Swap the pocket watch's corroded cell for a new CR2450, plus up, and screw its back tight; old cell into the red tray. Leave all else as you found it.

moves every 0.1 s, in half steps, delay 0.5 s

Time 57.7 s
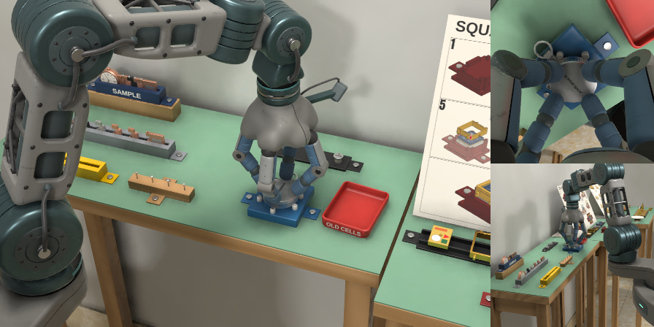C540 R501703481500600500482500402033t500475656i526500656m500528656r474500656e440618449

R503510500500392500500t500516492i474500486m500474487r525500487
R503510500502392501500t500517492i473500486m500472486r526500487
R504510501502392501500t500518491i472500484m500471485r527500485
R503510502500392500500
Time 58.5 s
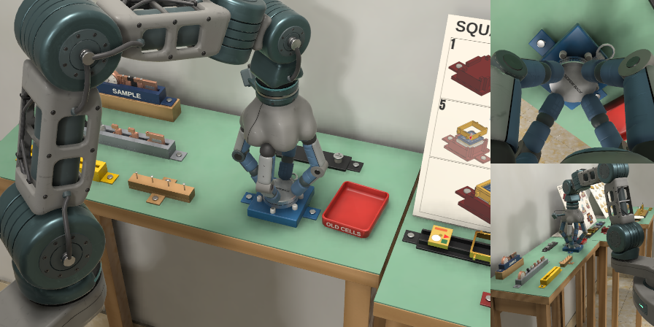C540 R500703481500600500599500483033t500475656i526500656m500528656r474500656e443616444

R504512505500392500500
R504512505500392500500
R502512504502392501500
R502512504502392501500
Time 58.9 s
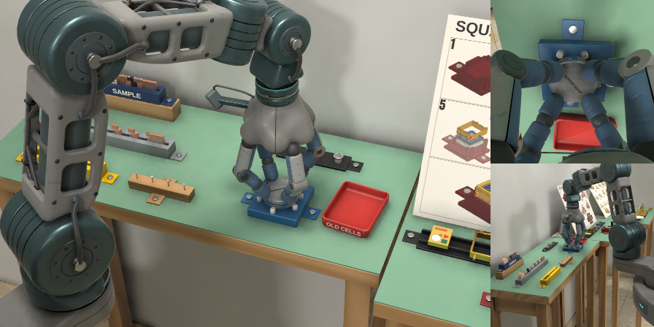C540 R501703481500600500582500558033t500475656i526500656m500528656r474500656e445616441

R501512506500392500500
R501512506500392500500
R501512506500390500500
R499512504500390500500
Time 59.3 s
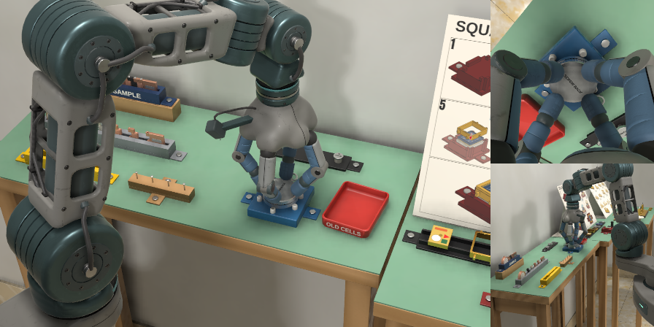C540 R501703481500600500517500599033t500475656i526500656m500528656r474500656e447616439

R499512504500392500500
R499512504502394501500
R498512503500408500500
R498512503500428500500
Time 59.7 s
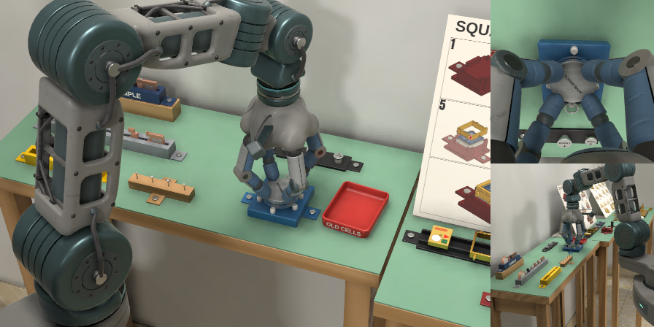C540 R501703481500600500442500582033t500475656i526500656m500528656r474500656e449616436

R498510503500454500500
R498508503500478500500
R498504503
R499498502
